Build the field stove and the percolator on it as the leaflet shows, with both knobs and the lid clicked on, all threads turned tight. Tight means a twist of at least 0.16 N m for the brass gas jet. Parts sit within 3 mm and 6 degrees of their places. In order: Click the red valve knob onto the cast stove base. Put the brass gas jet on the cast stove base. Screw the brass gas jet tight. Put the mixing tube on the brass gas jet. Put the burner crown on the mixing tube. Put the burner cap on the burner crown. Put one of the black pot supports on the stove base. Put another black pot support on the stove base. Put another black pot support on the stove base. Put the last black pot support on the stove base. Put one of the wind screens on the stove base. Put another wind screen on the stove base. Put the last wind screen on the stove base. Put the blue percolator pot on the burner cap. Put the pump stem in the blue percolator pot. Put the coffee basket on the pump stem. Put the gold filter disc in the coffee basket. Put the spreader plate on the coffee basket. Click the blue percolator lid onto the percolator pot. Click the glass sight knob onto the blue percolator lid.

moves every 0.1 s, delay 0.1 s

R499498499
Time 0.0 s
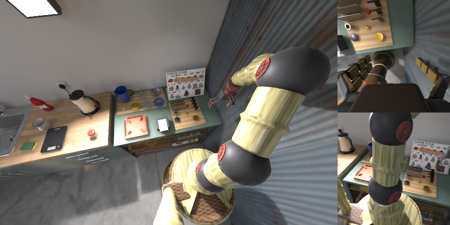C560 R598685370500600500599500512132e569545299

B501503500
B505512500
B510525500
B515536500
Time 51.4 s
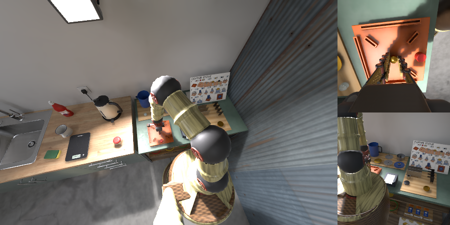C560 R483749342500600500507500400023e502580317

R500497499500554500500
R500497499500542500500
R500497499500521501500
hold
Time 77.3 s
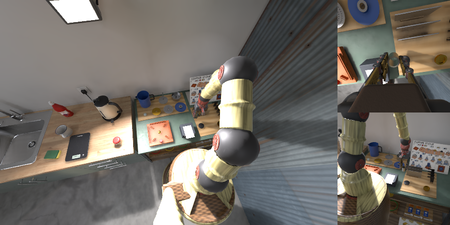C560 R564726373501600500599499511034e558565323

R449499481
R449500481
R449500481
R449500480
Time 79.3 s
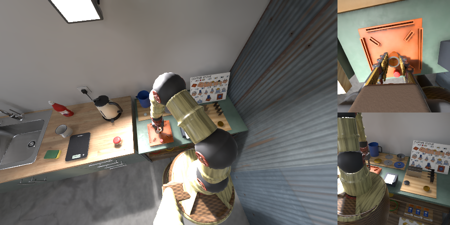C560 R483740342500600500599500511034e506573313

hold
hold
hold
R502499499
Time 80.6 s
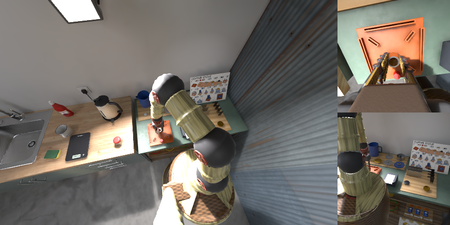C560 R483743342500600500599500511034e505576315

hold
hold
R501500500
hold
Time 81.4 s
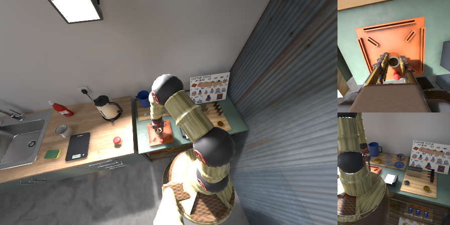C560 R483744343501600500599499511034e504576315

R502500498
hold
R503500499
hold
R502500500
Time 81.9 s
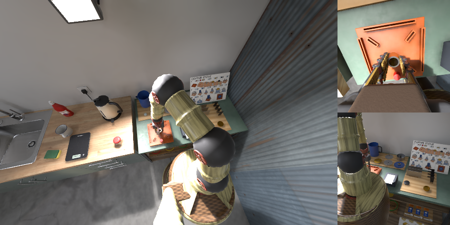C560 R483744343500600500599500511034e504576315

hold
R501500500
R500498499
hold
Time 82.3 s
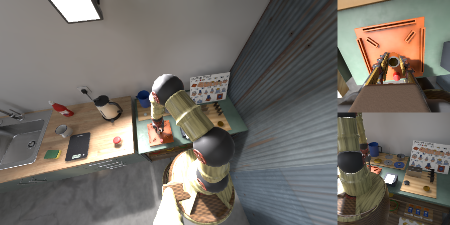C560 R484744343500600500599500511034e504577315

R501497498
hold
hold
R501501499
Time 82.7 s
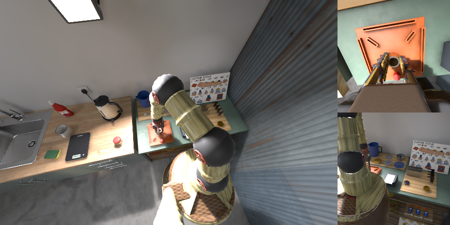C560 R483744342500600500599500511034e504576315

R501504499
R501504499
R501503499500500500512
hold
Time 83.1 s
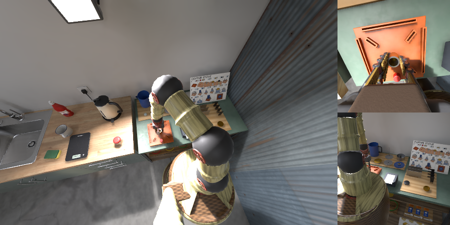C560 R483746342500600500599500511034e504578316

hold
hold
R501499499
hold
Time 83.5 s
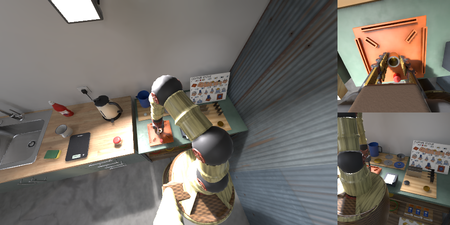C560 R483746342500600500599500511046e503578316

R501497499
R501489499
R502479499
R506471500
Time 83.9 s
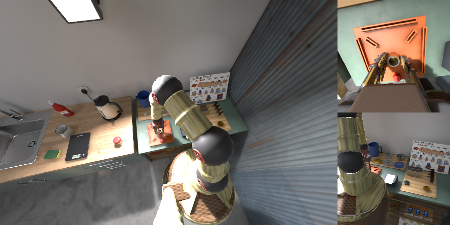C560 R484745342501600500599499511046e504577315

R513469501500500500526
R526473504
R539480506500499500500
R549489507
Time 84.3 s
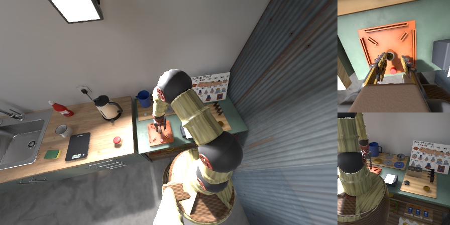C560 R489733344500600500599500512046e511567312

R554495508500499500500
R556499508500498499500
R557500507500498499500
R556501507
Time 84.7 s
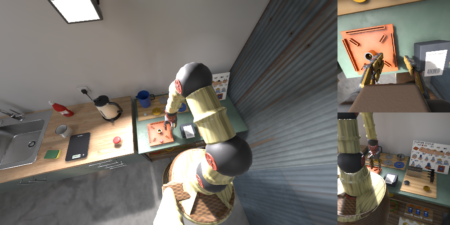C560 R510731347499600500599501514071e525564314

R556501507500499499500
R557502508
R557502508500498499500
R557501507
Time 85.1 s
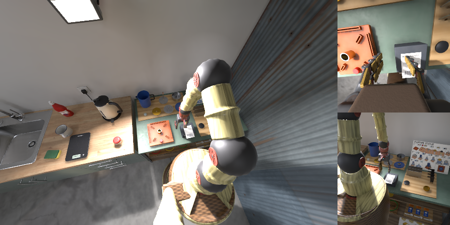C560 R534732351499600499599501516072e540564318

R557501507501499498500
R557502507501499498500
R556502507
R556502508500498499500
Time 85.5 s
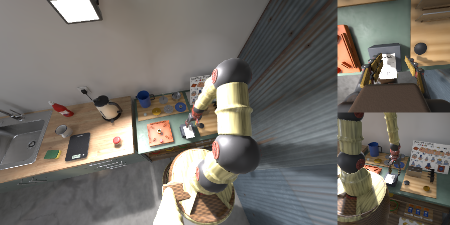C560 R557733354499600500598501518072e555565320

R557501508
R557501508500499498500
R556501508500499498500
R555502507500498499500
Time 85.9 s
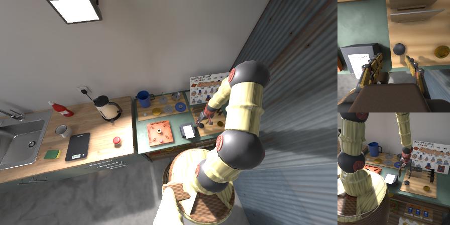C560 R580734358499600500598501520072e570568321

R555502507
R555501507500499498500
R555502507500498498500
R553505507
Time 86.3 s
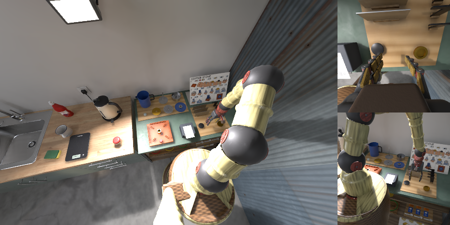C560 R603735362499600499598501522072e584572321

R549508507
R541513506500499499500
R531517504
R518519501
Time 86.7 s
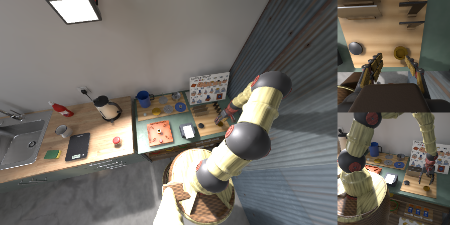C560 R624739366499600499597501524072e596580322

R508517500
R502509499
hold
R499498500501500499500
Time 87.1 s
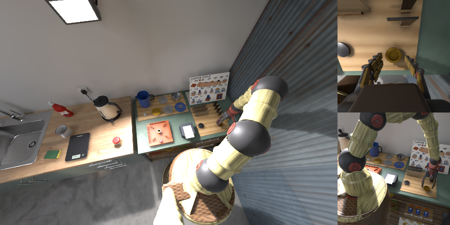C560 R629746366499600499597501524072e600586324

hold
hold
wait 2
R499498498
R498498498
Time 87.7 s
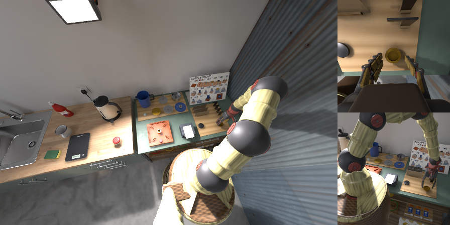C560 R629746366500600500597500524072e600586324

hold
hold
R499498499
hold
R499501499
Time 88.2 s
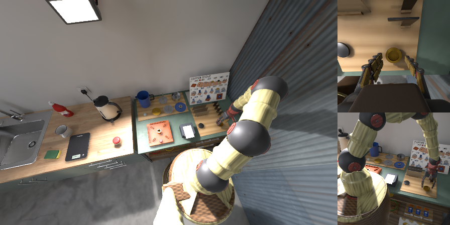C560 R629746366500600500597500524072e600586324

R498507500
R498512500
R498513500
R499512499
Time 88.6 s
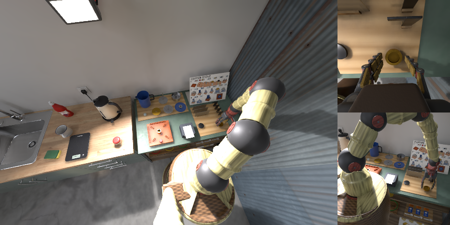C560 R629750367500600500597500524072e600589326

R499509499
R499505498
R499501498
hold
